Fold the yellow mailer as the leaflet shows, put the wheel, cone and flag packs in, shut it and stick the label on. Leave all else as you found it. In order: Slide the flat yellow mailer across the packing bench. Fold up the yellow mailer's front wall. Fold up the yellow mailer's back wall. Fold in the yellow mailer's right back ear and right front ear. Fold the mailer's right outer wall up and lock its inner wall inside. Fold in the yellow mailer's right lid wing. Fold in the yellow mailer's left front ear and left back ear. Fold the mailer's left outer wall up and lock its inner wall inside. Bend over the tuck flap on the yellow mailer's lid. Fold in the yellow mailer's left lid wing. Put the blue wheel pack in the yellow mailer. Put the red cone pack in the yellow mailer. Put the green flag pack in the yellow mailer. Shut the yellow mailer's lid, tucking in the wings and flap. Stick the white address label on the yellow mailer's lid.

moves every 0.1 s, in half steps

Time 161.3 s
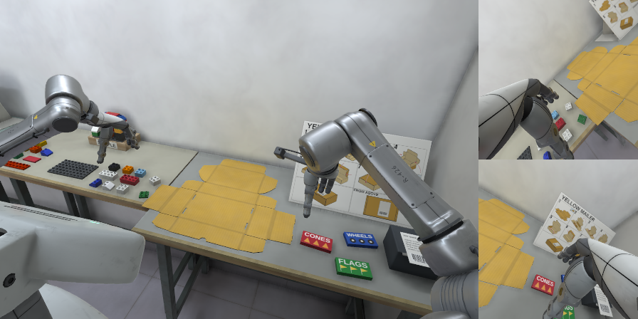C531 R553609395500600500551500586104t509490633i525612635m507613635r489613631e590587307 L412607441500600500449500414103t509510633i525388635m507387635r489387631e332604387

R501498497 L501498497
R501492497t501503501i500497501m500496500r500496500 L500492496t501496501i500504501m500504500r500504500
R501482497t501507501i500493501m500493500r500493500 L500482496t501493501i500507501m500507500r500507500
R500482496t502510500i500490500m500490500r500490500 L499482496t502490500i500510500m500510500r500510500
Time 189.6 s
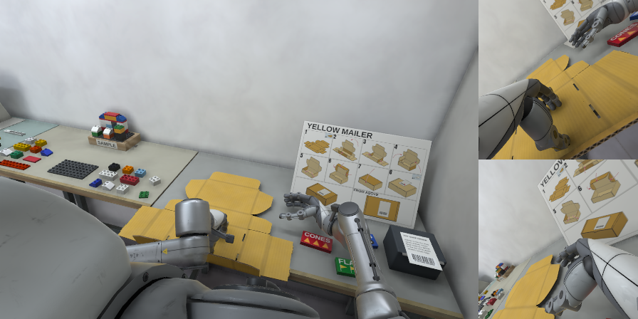C531 R547644429408526530532505595079t511503634i525599635m506598635r489599632e564617305 L491653394502600509473509404059t512487634i525412635m506411635r489411631e401632355

L493512488537502490500
L493512488539500489500
L494512490539500489500i501499500e467510487
L495512493533500491500
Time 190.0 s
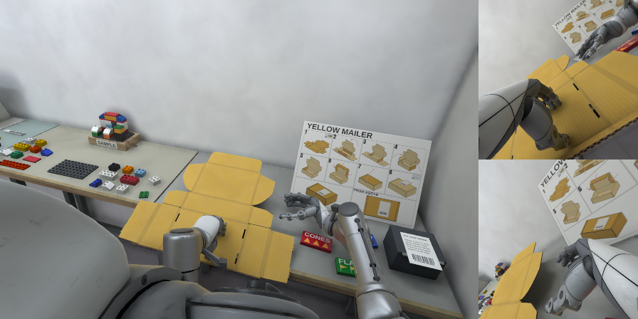C531 R547644428408526530532505595079t511503634i525599635m506598635r489599632e564617305 L491652393510593534474536410059t512487634i525411635m506411635r489411631e394635351

Lm500500501
L496512501506500500500
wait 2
Li499500500
hold
R496498501
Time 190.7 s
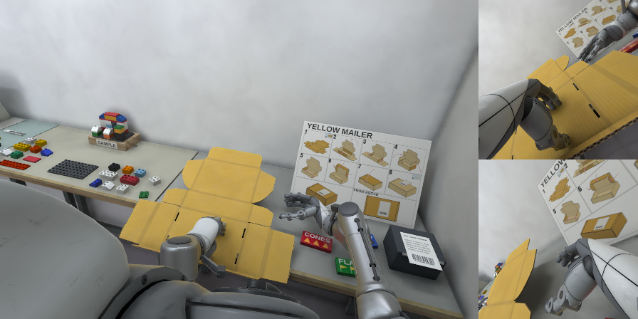C531 R547644429408526530532505595079t511503634i525599635m506598635r489599632e564617305 L491652392511592539475540412059t512487634i525411635m506411635r489411631e393635351

R496496501 Lt500501500
Lm501500500
R498498501
hold
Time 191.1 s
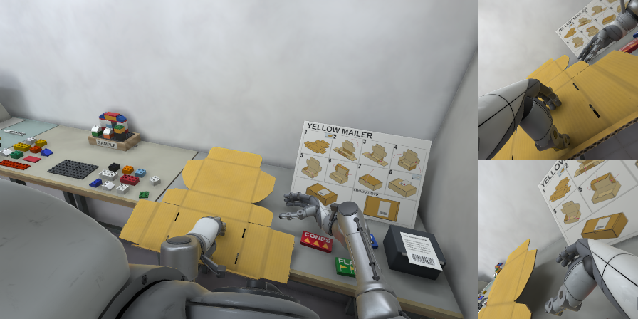C531 R547644429408526530532505595079t511503634i525599635m506598635r489599632e564617305 L491652392511592539475540412059t512487634i524411635m507411635r489411631e393635351

R494498500
R466498507 Li500501500
R434500517 Lm500499501
R413500524 Li501501500
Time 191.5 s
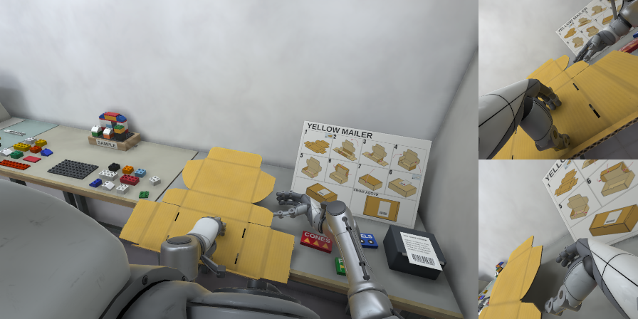C531 R538644431408526530532505595079t511503634i525599635m506598635r489599632e563618306 L491652392511592539475540412059t512487634i525411635m507411635r489411631e393635351

R410500523 Lt500501501
R410500523e481508516
R416498520
R439484509501496502500 Li499500500
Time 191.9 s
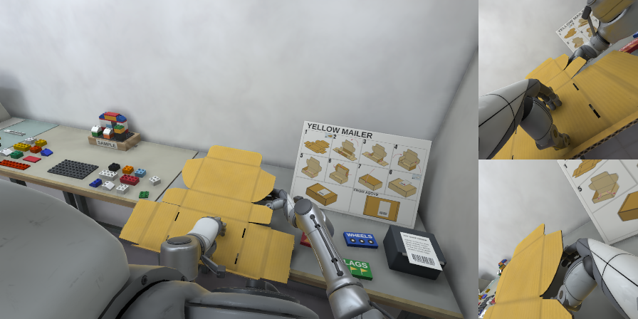C531 R521644436408526529532505595079t511503634i525599635m506598635r489599632e559620309 L491652392511591539475540412059t512487634i525412635m507412635r489411631e393635351

R467472493500494504500
R490476491501492502500 L498514507489502504500
R493490494499492498500 L500516511475502508500t500501500
R493498498499492496500 L501518513467500509500i500499500
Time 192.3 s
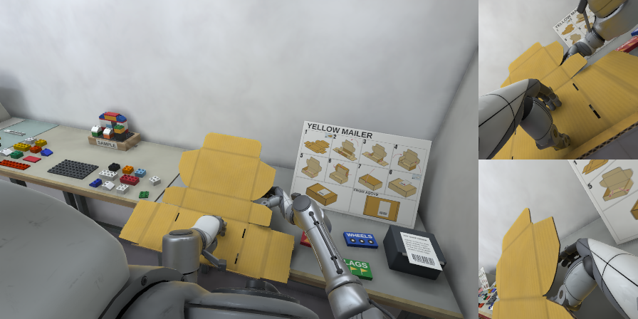C531 R518641434406526524526504596078t511505634i525599635m506598635r489599632e559619310 L491652393509595531474532409059t512488635i525412635m506412635r489411631e394635352

R494500500497492497500t500498499 L499522513464500512500t500500499
R493502498497492497500 L498522512464500512500i500498501m500497502e525488514
R495504498498494494500 L498524512464500512500t500499500e524486516
R495504498498494494500t499495499 L497524510463500510500
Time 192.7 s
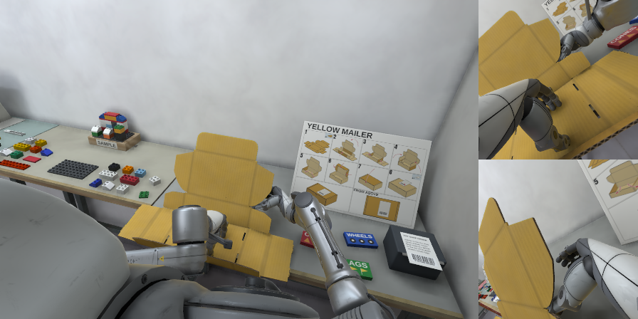C531 R517641434406527520522504598076t511506634i525599635m506598635r489599632e558618312 L492653394503599512473512405059t512488634i525412635m506412635r489411631e399632354

R494504496496492495500 L499526509465500509500m501497502
R495506498496492495500t499494500 L498524505475500508500t500498500i500498500
R495504498498492494500 Li500497501m501496502
R491502488500492494500 Lt500499500i500496501m501495502
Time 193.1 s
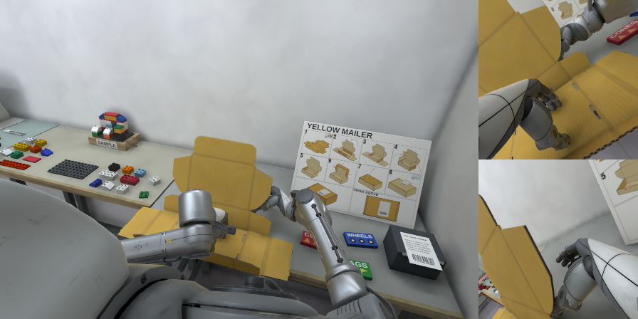C531 R516643433406531513515505599080t511503634i525599635m506598635r489599632e558617314 L492653395500600498473498404057t513486634i525413635m506413635r489411631e403631356

R487498477501490491500 Lt500501500
R484494470503490490500 Lt500501500i500495501m501494502
R483494468505488490500
R483496468505488490500 Li500494500m501494502
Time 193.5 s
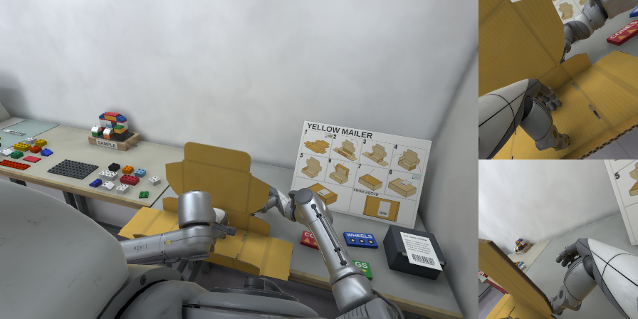C531 R514641427407537506507501600078t511505634i525599635m506598635r489599632e561616312 L492653395500600498473499404058t512487634i525413636m506413635r489411631e402631356

R485496472503490490500 Lm501494501
R490496480502494493500t499495499 Lm501493501
R495500493 Li500494500
R508510520494506500500t499494499 L496524500m501493502
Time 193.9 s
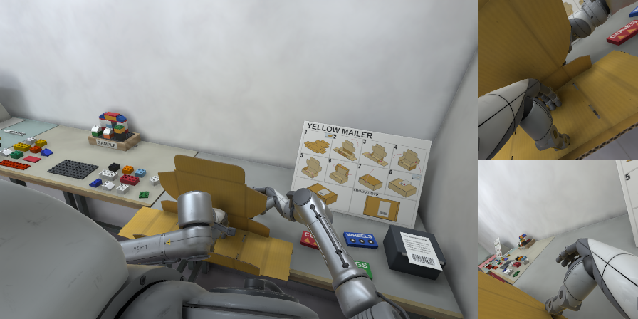C531 R512641425409541504504500600078t511504634i525599635m506598635r489599632e562616310 L492653395500600498473498404059t512487634i525412635m506412635r489411631e402631356

R520522546486516503500 Li500494501
R527528563483522507500t499495499
R527528563483522507500 Li500494501m501493502
R518518545488516503500
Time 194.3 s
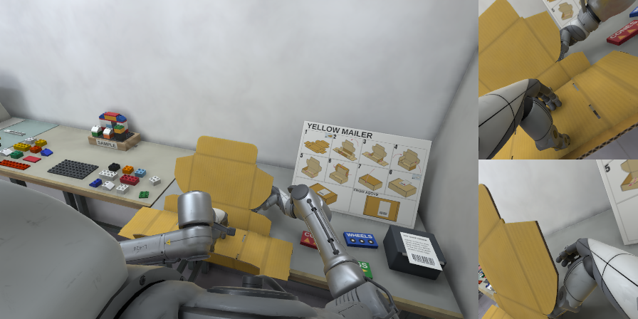C531 R517646437408537511517512598083t510500633i525599635m506598635r489599632e559614318 L492653395500600498473499404058t512487634i525412635m506412635r489411631e402631356

Rt500499500
R501502504t500501500 Li500493501
Rt500502500 Lm501492503
Rt500502500 Li500492500
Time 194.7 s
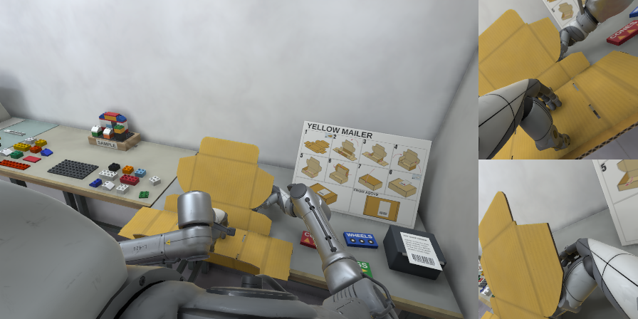C531 R518646438408538513519513597082t510501633i525599635m506598635r489599632e558614319 L492653395500600498473499404059t512487634i525412636m506412635r489411631e402631356

Rt500502500 L495502498499502503500
L494462491511502500500
Rt500501501 L479426489519500495500i501500500m501493501e485494512
L449414486521500494500i500505500m500503498
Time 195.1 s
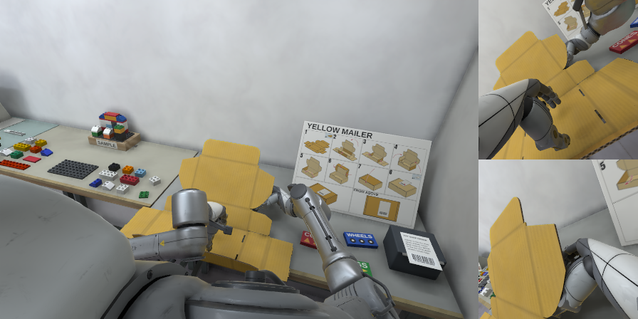C531 R518647439408538513519513597080t511503634i525599635m506598635r489599632e558614319 L489644394502600508473509404065t512487634i525406635m508405637r489411631e401631356

L427426484521500494500i500506500m499506498
Rt500501500 L422442477521500494500
L433464455526500494500m499503499
L451492425528500493500e446520467
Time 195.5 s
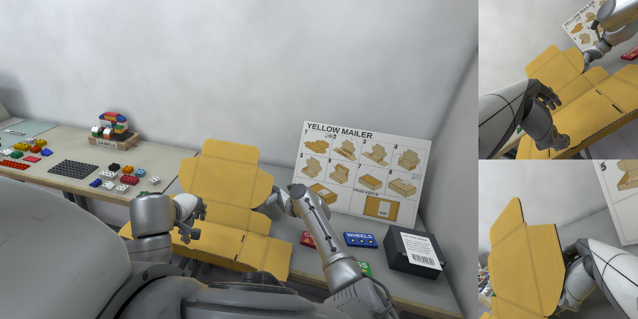C531 R518647438408538513519513597079t511504634i525599635m506598635r489599632e558614319 L475633388507596526474527407060t512487634i525411635m506411635r489411631e389632355

L473528431524500495500m500501500e452520465
L493566477514500497500e456512474
L504590520506500500500e462506485
L506598538504502500500e468502491
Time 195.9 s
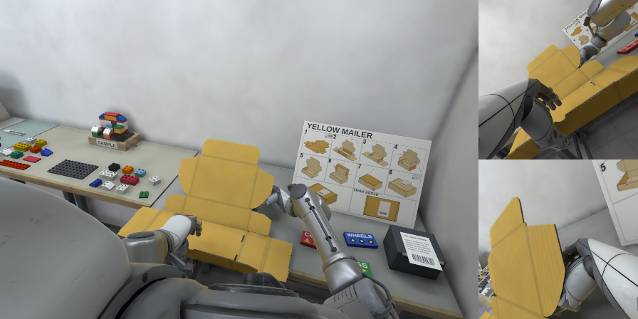C531 R518647438408538513519513597079t511504634i525599635m506598635r489599632e558614319 L474647385509593535474536410060t512487634i525411635m506411635r489411631e380635350

L506584532e478502494
L504556520e488500496
L499534509e493500498
Rt500499500 L500528504e495500498
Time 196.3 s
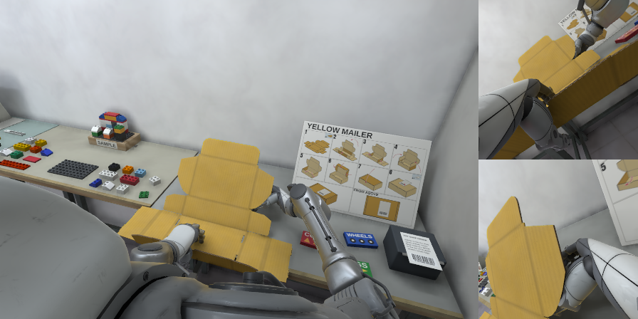C531 R518646438408538513519513597079t511504634i525599635m506598635r489599632e558614319 L475657389510593537474538411060t512487634i525411635m506411635r489411631e377636349

L500526504499500498500e497502497
Le497502499
Li500501500
hold
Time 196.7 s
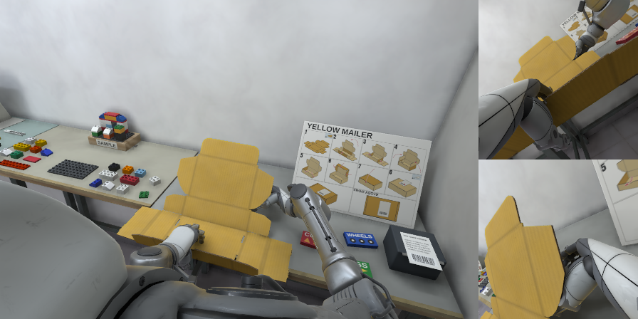C531 R518646438408538513519513597079t511503634i525599635m506598635r489599632e558614319 L476657389511591539475540412060t512487634i525411635m506411634r489411631e376636348

Lm501501503
R499498498
R492494486502496499500e510498492
R485488472506490500500e512502482 Lm501501504
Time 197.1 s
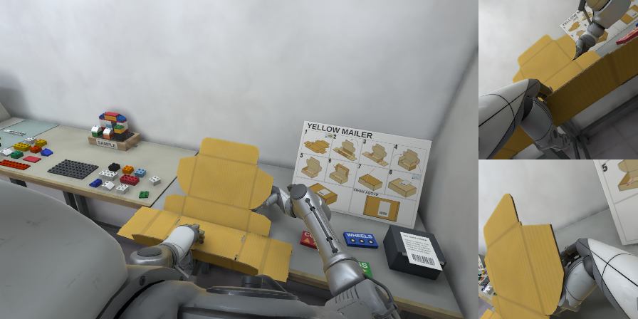C531 R517646436408538511517512598079t511504634i525599635m506598635r489599632e559614319 L476657390511591539475541412059t512487634i525411635m506411634r489411631e376636348

R479484463512486497500e511506479 L499522503
R477482464514484497500t500499499
R478482466515478494500
R476482466518474491500
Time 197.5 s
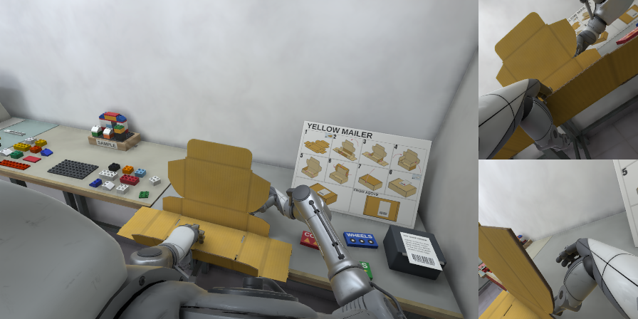C531 R513642428409541503504501600077t511506634i525599635m506598635r489599632e560615314 L476657390511591539475541412059t512487634i525412635m506411634r489411631e377636348

R478482466520478490500 Lm501501504
R479488463518482491500t499496500 Lm501500504
R481496458514488492500
R483504457509492494500t499494500 Lm501500504
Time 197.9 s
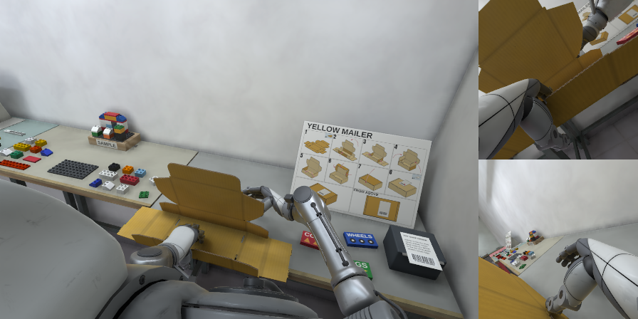C531 R509640422411546498493490599075t512507634i525599635m506598635r489599632e562616310 L476657390511591540475541412059t512487634i525412635m506411635r489411631e377636348

R486514458504496499500t499493499
R487522462t499491499
R492518475t498490499
R496510489
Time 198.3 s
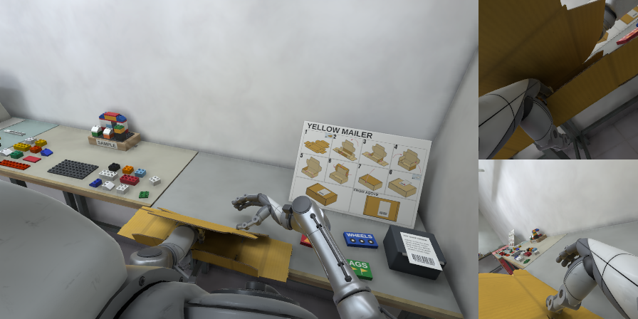C531 R507643414412547498491488599072t512510634i525599635m506598635r489599632e563619304 L476657389511591540475541412059t512487634i525412635m507411635r489411631e377636348

Rt498487499
Rt498485499
hold
Rt497484498
Rt497483498
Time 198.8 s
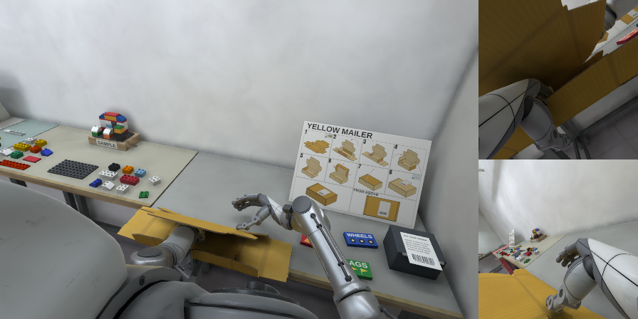C531 R507643414412547497490488599072t512510634i525599635m506598635r489599632e563619304 L476657390511591540475541412059t512487634i525412635m507411635r489411631e377636348

Rt497482498
hold
Rt497482498
Rt497482497
Lm500500504
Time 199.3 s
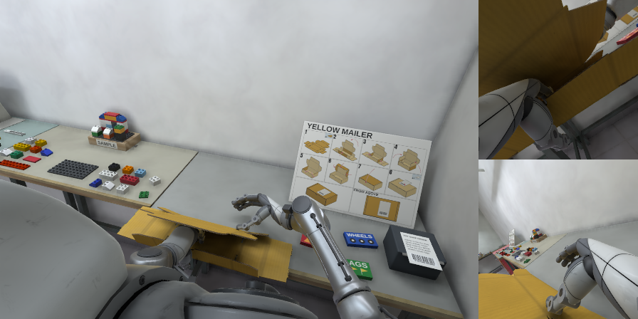C531 R507643415412547497490488599073t512509634i525599635m506598635r489599632e563619304 L476657390511591540475541412059t512487634i525412635m507411635r489411631e377636348

hold
Rt498483497
hold
hold
hold
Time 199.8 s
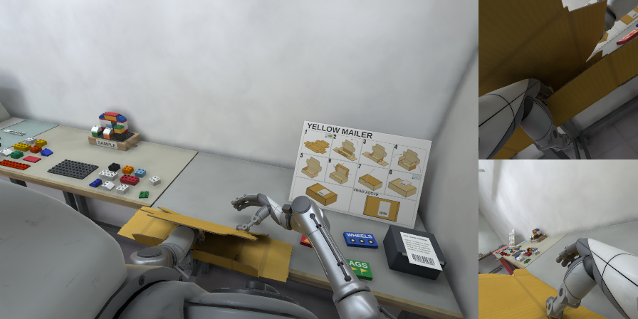C531 R507643414412547497490488599075t512508632i525599635m506598635r489599632e562619304 L476657389511591540475541413059t512487634i525412635m506411636r489411631e377636348

hold
Lm501500503
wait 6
Re490512495
Re465534492 Lm501500502
R497506497500502500500e441552491
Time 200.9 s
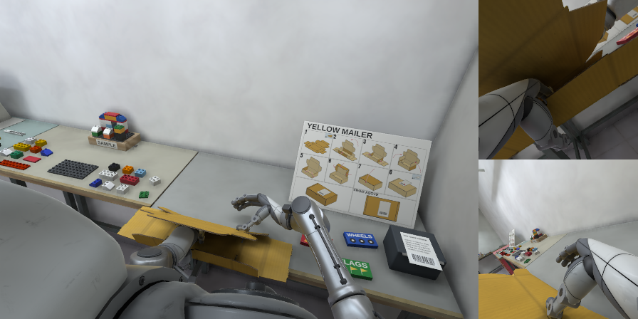C531 R507643414412547497490488599075t512507632i525599635m506598635r489599632e560621304 L476657389511591540475541412059t512487634i525412635m507411635r489411631e377636348

Re427556494
Re419552502
Re414546506
R499508496e424536508
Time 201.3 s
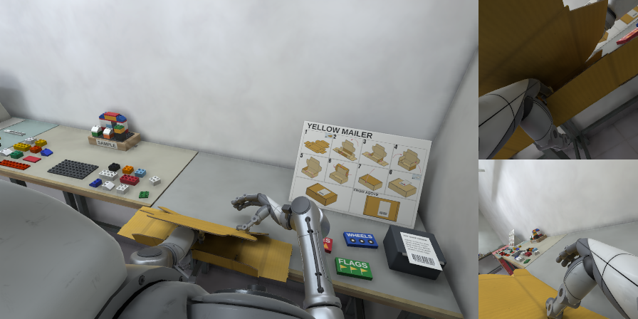C531 R507643415412547498491487599076t512506632i525599635m506598635r489599632e545631305 L476657390511591540475541412059t512487634i525412635m507411635r489411631e377636348

Re453522506
L499522503
hold
Lm500501503
R499506496 Lm500501504
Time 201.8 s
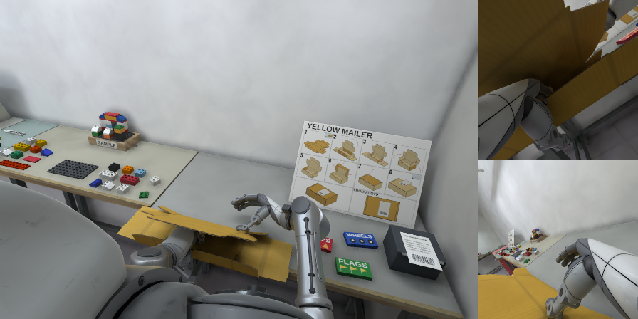C531 R507643414412547498491488599076t512506632i525599635m506598635r489599632e539634306 L475657389511591540475541412060t512487634i525412635m507410635r489411631e377636348

R506498515499504503500t497483498i500504500m500505500r500504500
R518484551496508506500t497482498i500505500r500505500
R536490574494516507500 Lm500502503
R551512575496526506500
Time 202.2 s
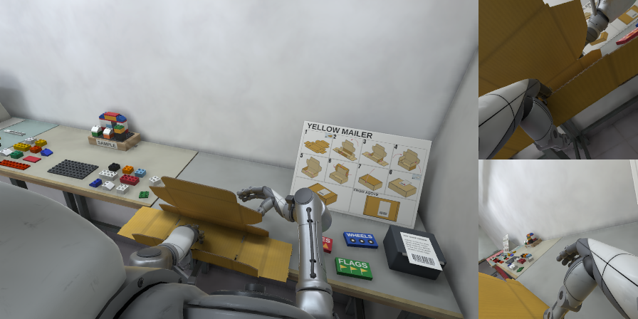C531 R512641425410544503498490600097t509490630i525603636m507603635r489604632e539630312 L476657389511591540475541412060t512487634i525412635m506411636r489411631e377636348

R564530548498526505500m500501500 L498522505488500503500
R575528511500518500500 L500520504483500505500
R573520482499512498500t500503501 L500518506479500506500
R554512462499512498500t501508503 L500518506479500506500
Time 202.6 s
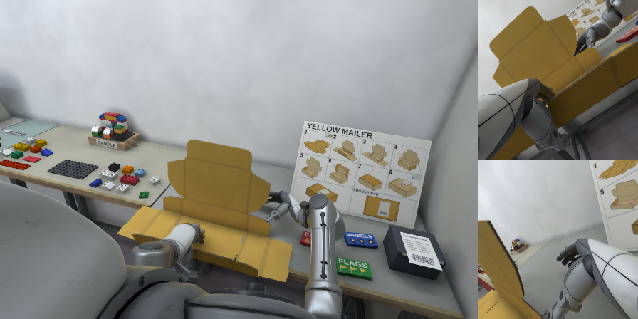C531 R526646426411543514511491599096t509491631i525604635m507604635r489604632e542629313 L476656390509593534474536410059t512487634i525412635m506412635r489411631e378636349

R524504447499514498500t501508503 L498518505479500506500
R493496434499518498500t501506502 L498518505479502506500
R464490435500520500500t500503501 L497520503481502505500
R438488451500520500500t500501500 Lm501499503
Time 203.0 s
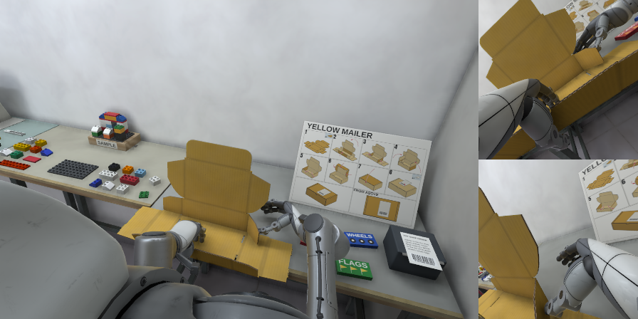C531 R524645414414544525524491597086t510501634i525604635m507604635r489604632e539637296 L476656390507596527473528408059t512487634i525412635m506413635r489411631e379635350

R423490479501514502500t500499500
R417496509501508502500
R452500508500508500500t500498500e477508492 Lm501499503
R514502482499512498500e512504465 Lm501498503
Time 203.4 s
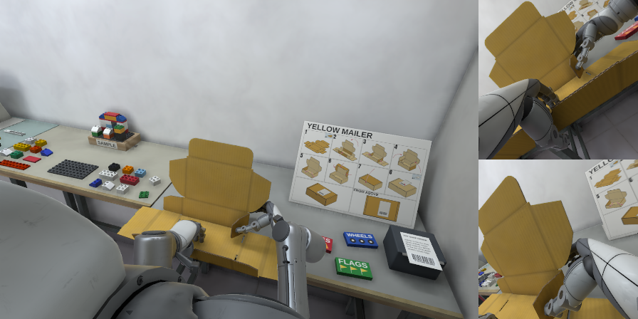C531 R512644414416545532531490595088t510500634i525604635m507604635r489604632e529642290 L476656390507596527473528408058t512487634i525412635m507413635r489411631e380635351

R562502450499514498500 Lm500498503
R575502438500514500500t500499500 Lm500497503
R565502431500514500500
R548504421500514500500
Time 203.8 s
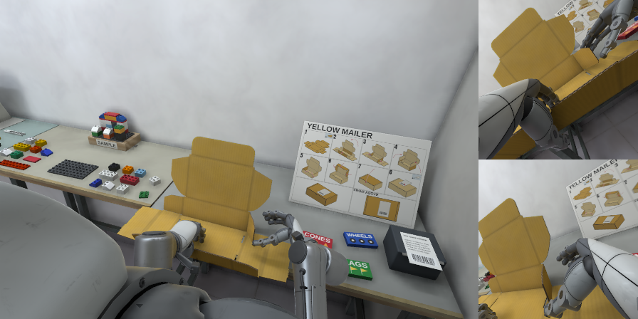C531 R526645401421546540541490591089t510499634i525604635m507604635r489604632e533643277 L476656390507596527473528408059t512487634i525412635m506412635r489411631e380635350

R538504410500514500500 Lm501497503
R531504408498514501500
R515506408498512501500
R494508408500510500500e453500407
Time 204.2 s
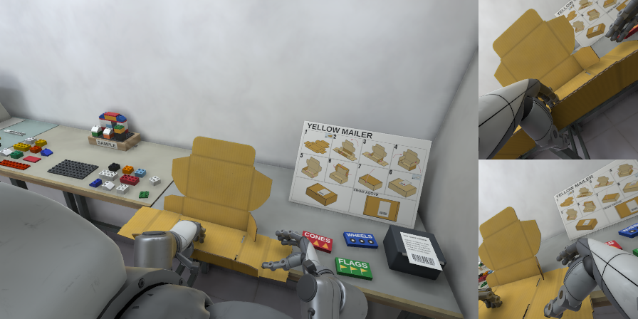C531 R531646382425546548550491586089t510498634i525604635m507604635r489604632e529644257 L476656390507596527473528408059t512487634i525412635m507412635r489411631e380635350

R463506433500506500500 Lm500497504
R437504482 Lm500496504
R440502528e478508515
R472500554498500501500e512506541
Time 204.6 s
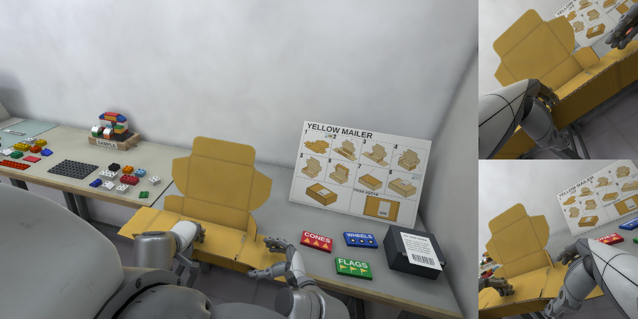C531 R521646379426546550552491585089t510498634i525604635m507604635r489604632e519645250 L476656390507596527473528408059t512487634i525412635m507411635r489411631e380635350

R501498564
R511496567497502499500
R493496559496494500500
R458496547496482500500t500503500 Lm501496503
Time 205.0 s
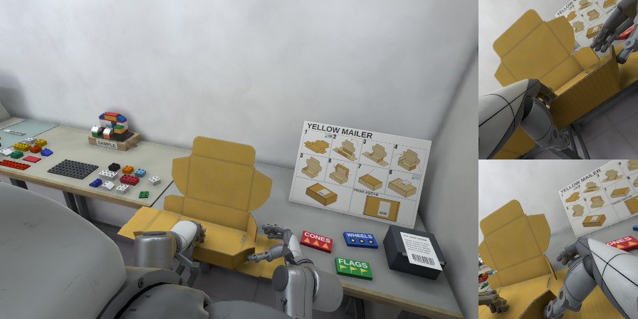C531 R521645391425547546549493587091t510497634i525604635m507604635r489604632e523646262 L476656390507596527473528408059t512487634i525412635m506412635r489411631e380635350

R433498533498474501500
R423500522498474501500t500502500
R420500516498478501500
R417498513500480500500 Lm501495504
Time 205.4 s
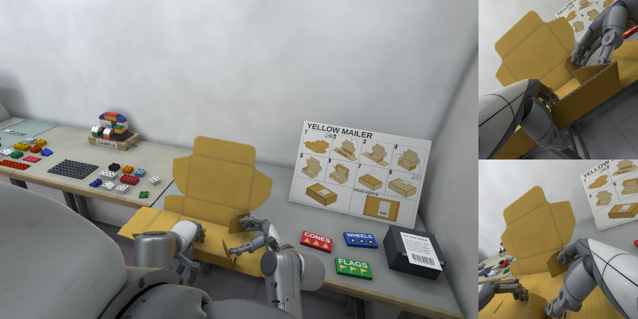C531 R505645395418547532533494594088t510499634i525604635m507604635r489604632e527645270 L476656390507596527473528408059t512487634i525412635m506412635r489411631e380635350

R433500509500484500500
R465500505
hold
Rt500499500
Lm501494504
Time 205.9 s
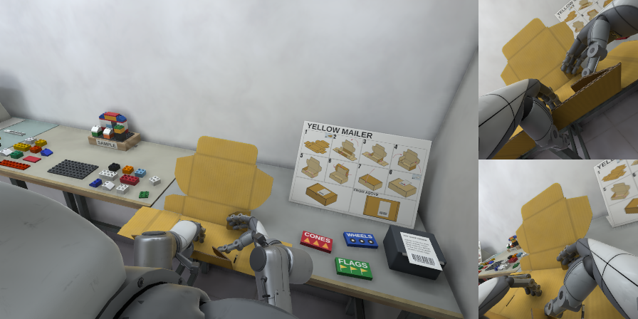C531 R499645396416547527528494596088t510500634i525604635m507604635r489604632e526645273 L476656390507596527473528408059t512487634i525412635m507412635r489411631e380635350

hold
Rt500498500
hold
Rt500498500
R501504502t500498500
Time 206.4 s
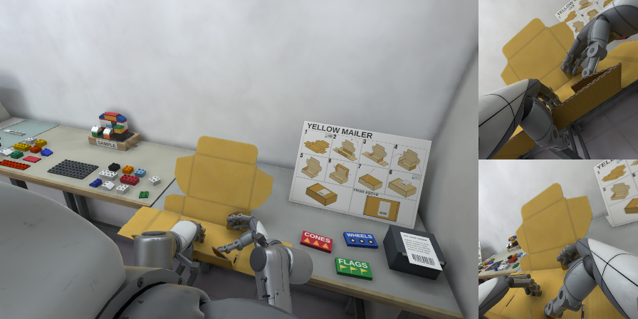C531 R499645396416547528528494596089t510499634i525604635m507604635r489604632e526645273 L476656390507596527473528408059t512487634i525412635m507412635r489411631e380635350

Rr500501499
hold
Lm500494503
hold
Rr500500501e494502502 Lm500493503
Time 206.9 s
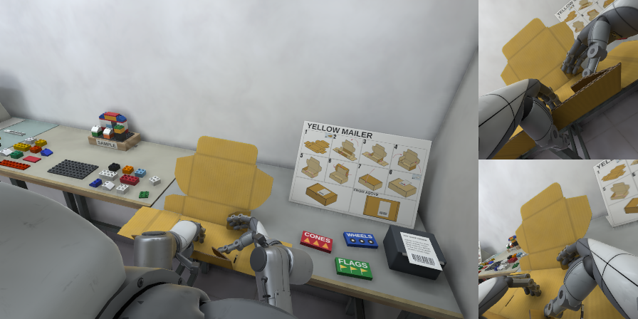C531 R499646396416547528528494596089t510498634i525604635m507604635r489604631e526645273 L476656390507596527473528408059t512487634i525412635m506411635r489411631e380635350

R500500500e474506506
Re454510509
Re451508513 Lm501494504
hold
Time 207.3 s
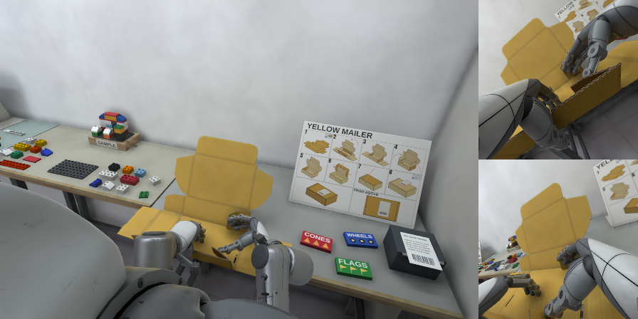C531 R499645396416547528528494596090t510498634i525604635m507604635r489604632e519647275 L476656390507596527473528408059t512487634i525412635m506411635r489411631e380635350

hold
L499522503m500493504
Rr500501499
hold
R502500499i500499500m500499500
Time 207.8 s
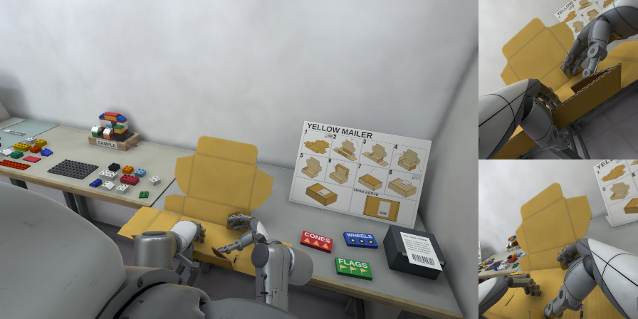C531 R499645396416547528528494596090t510498634i525604635m507604635r489604631e518647275 L476656390507596527473528408059t512487634i525412635m506411635r489411631e380635350

R530500484502508506500t501503500i500496500m500495500r500496500e522498468
R564500462505520513500t501507500i500492500m500492500r500492500e524498435 Lm501493504
R586500447507528519500t502510500i500490500m500490500r500489501e508498417
R589498443506530521500t502510500i500490500m500490500r500489500
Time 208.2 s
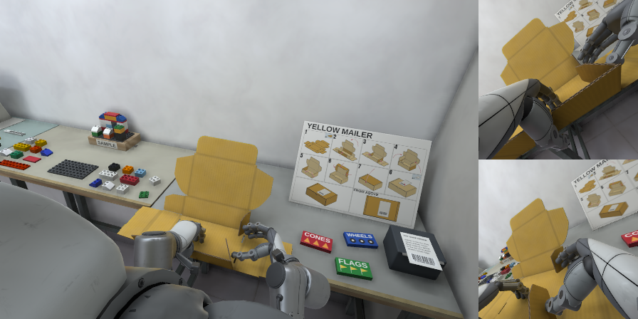C531 R512645389417538541542494591071t511507634i525594635m507594635r489595631e521647264 L476656390507596527473528408059t512487634i525412635m506411635r489411631e380635350

R575502434506528521500t502510500i500490500m500489500r500489500
R560506423505526519500t502510500i500495500m500495500r500495500e496486398
R544510410507522517500t501503500i500495500m500495500r500495500e500478386 Lm501492504
R537514402504520516500t500503500i500496500m500497500
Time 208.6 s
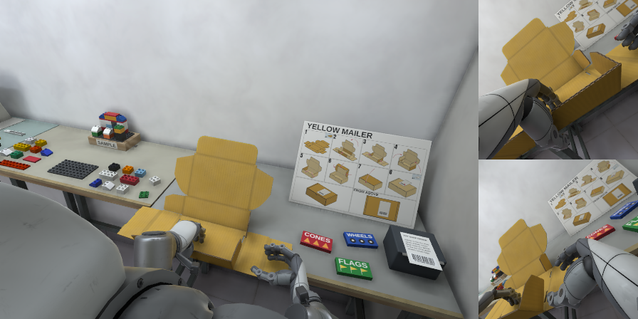C531 R523645375421527555557496582054t513516634i525587636m507586635r489587631e519644244 L476656390507596527473528408059t512487634i525412635m507411635r489411631e380635350

R531514400504518516500t500509499i500493499m500496499
R528514403504518516500t500499500i500499500m500499500
R519534433504512509500t499500500i500499500
R507558469i500502500
